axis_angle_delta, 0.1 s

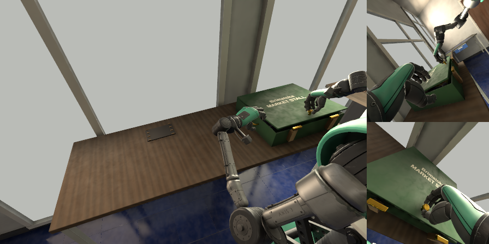R 428 -176 155, -1 0 -100, 100 0 -1, 14, tips 16 34 124, 21 64 125, 4 62 125, -12 59 122, -28 61 109. L 420 136 179, 17 -65 -74, -20 72 -67, 45, tips 15 -17 125, 21 -77 126, 4 -77 125, -12 -77 122, -28 -79 109. Base. Camera -63 588 700, 75 -17 -63, -29 -95 -8

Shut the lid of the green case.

right position: 0.0 -0.1 -1.3; rotation: -0.03 -0.99 -0.10 2.3; gripper: 0.0; thumb: 0.2 1.9 -0.7; index: -0.1 -1.0 -0.3; middle: 0.0 -0.4 -0.2; ring: 0.0 0.0 0.0; little: 0.0 0.0 0.0
left position: 0.1 0.0 0.0; gripper: 4.5; thumb: 0.0 0.0 0.0; index: 0.0 0.0 0.0; middle: 0.0 0.0 0.0; little: 0.0 0.0 0.0
base: 0.0 0.0 0.0
